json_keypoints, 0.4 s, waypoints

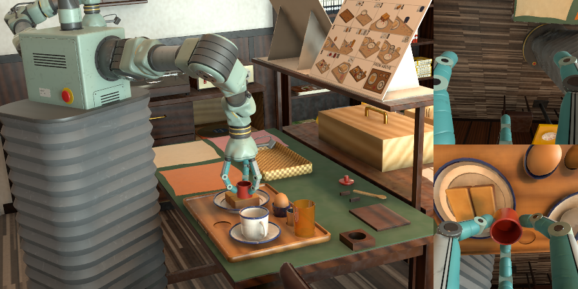R 165 -479 89, 0 0 -100, -91 -41 0, 39, tips 0 -29 146, 25 16 146, -21 11 146. L 392 343 389, 0 0 -100, 0 -100 0, 142, tips 0 82 147, 71 -41 147, -71 -41 147. Base. Camera -1070 -1406 702, 74 60 -30, 62 -78 -6
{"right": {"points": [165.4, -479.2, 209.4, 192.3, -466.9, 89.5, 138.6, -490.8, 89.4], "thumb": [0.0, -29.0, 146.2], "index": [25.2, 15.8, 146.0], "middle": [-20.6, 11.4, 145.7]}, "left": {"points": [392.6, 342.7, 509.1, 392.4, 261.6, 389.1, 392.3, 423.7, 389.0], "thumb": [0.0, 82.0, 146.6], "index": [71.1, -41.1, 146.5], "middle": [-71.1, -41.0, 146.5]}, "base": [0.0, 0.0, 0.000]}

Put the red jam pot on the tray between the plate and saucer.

{"right": {"points": [98.3, -472.2, 207.6, 119.2, -464.3, 87.6, 77.7, -479.6, 87.5], "thumb": [0.0, -20.3, 143.3], "index": [15.4, 8.8, 142.3], "middle": [-12.6, 8.4, 142.7]}, "left": {"points": [392.8, 342.8, 508.9, 392.6, 261.8, 388.9, 392.6, 423.9, 388.9]}, "base": [0.2, 0.2, 0.000]}
